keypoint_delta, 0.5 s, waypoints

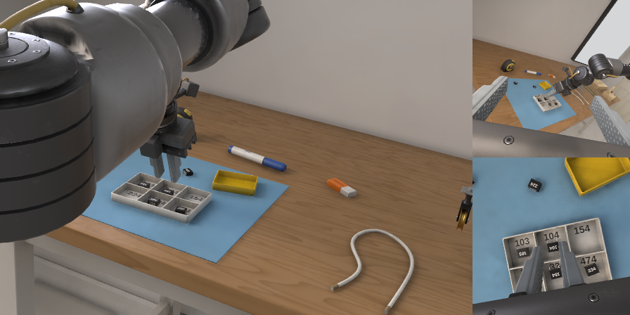R -70 485 1003, 14 92 36, 93 0 -37, 21. L -502 248 968, 93 7 36, 36 -31 -88, 110. Camera 536, 4 41 91, 99 -11 0

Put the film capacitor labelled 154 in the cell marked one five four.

R486514471497500500498500502 L500500500
